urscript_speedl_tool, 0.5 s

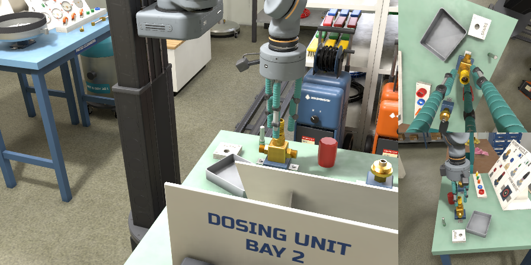R 167 541 957, 0 100 0, -60 0 80, 42. Camera 654, -2 50 87, 100 5 0

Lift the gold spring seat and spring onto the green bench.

speedl(in_tool([0.001, 0.000, 0.019, 0.02, 0.00, 0.00]), a=5)
rq_move(209)
